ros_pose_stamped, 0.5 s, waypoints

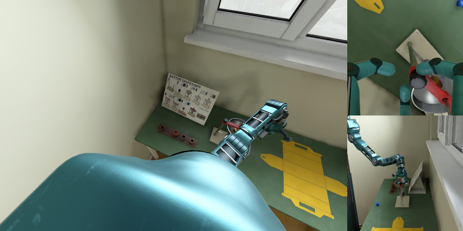R 590 -269 231, -1 0 -100, -33 94 0, 39, tips 0 -27 136, 25 14 136, -24 14 136. Base. Camera 96 34 875, 46 26 -85, 50 -87 0
pose: {position: {x: 0.5898, y: -0.2689, z: 0.2312}, orientation: {x: 0.170, y: -0.985, z: 0.000, w: 0.004}}
gripper: {position: 0.0389}
thumb: {thumb_x: 0.0000, thumb_y: -0.0271, thumb_z: 0.1363}
index: {index_x: 0.0250, index_y: 0.0144, index_z: 0.1363}
middle: {middle_x: -0.0236, middle_y: 0.0136, middle_z: 0.1361}
base: {forward: 0.0000, left: 0.0000, turn_left: 0.000}

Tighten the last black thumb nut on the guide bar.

pose: {position: {x: 0.5775, y: -0.2521, z: 0.2342}, orientation: {x: 0.184, y: -0.983, z: 0.001, w: 0.000}}
gripper: {position: 0.0378}
thumb: {thumb_x: 0.0000, thumb_y: -0.0273, thumb_z: 0.1364}
index: {index_x: 0.0242, index_y: 0.0134, index_z: 0.1362}
middle: {middle_x: -0.0232, middle_y: 0.0132, middle_z: 0.1362}
base: {forward: 0.0000, left: 0.0000, turn_left: 0.001}
